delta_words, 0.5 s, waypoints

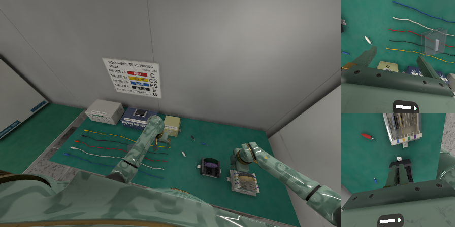R 368 711 207, 0 100 1, -21 1 -98, 8. L -73 654 316, 0 100 0, -97 0 22, 110. Base. Camera 869, 0 76 65, 100 0 0

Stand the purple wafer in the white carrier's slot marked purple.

R left 92 down 14 away 30 tipaway 0 open 1 L right 0 B500500500
